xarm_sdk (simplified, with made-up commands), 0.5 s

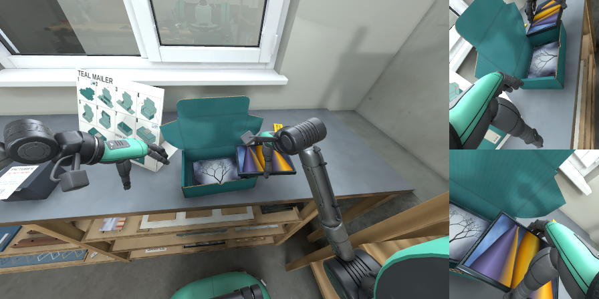R 455 -218 882, 2 0 -100, 99 -16 2, 96, tips 16 -23 117, 21 117 117, 4 117 120, -12 117 116, -28 108 100. L 443 135 902, 5 -6 -100, -56 82 -7, 96, tips 15 12 123, 21 -105 124, 4 -106 125, -12 -107 121, -29 -104 102. Base. Head -12 36. Camera 157 -18 1259, 68 -16 -72, -20 -98 3
right.set_servo_cartesian([455.0, -218.2, 881.6, 179.0, -0.2, 80.8])
right.set_gripper_position(850)
right.move_thumb(16.3, -22.7, 117.2)
right.move_index(21.5, 117.2, 117.4)
right.move_middle(3.9, 117.0, 119.8)
right.move_ring(-12.3, 116.9, 116.0)
right.move_little(-28.5, 108.2, 99.7)
left.set_servo_cartesian([443.2, 135.4, 902.5, -175.9, 0.4, -145.8])
left.set_gripper_position(850)
left.move_thumb(14.8, 12.2, 123.0)
left.move_index(20.7, -105.2, 124.4)
left.move_middle(3.8, -106.4, 125.4)
left.move_ring(-12.3, -106.7, 121.4)
left.move_little(-28.5, -104.5, 102.2)
base.move(0.0, 0.0, 0.0)
head.move(-11.6, 36.3)

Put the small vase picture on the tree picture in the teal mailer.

right.set_servo_cartesian([473.9, -102.0, 888.3, 169.0, -0.4, 87.4])
right.move_thumb(12.1, -11.0, 120.1)
right.move_index(20.7, 98.2, 123.4)
right.move_middle(4.8, 106.3, 121.8)
right.move_ring(-11.9, 109.9, 118.5)
right.move_little(-28.5, 108.3, 100.0)
left.set_servo_cartesian([443.2, 135.4, 902.5, -175.8, 0.3, -145.8])
left.set_gripper_position(846)
left.move_thumb(14.8, 11.8, 123.1)
left.move_index(20.7, -106.1, 124.3)
left.move_middle(3.7, -106.0, 125.3)
left.move_ring(-12.3, -106.9, 121.2)
left.move_little(-28.6, -104.7, 102.3)
base.move(0.0, -0.1, 0.0)
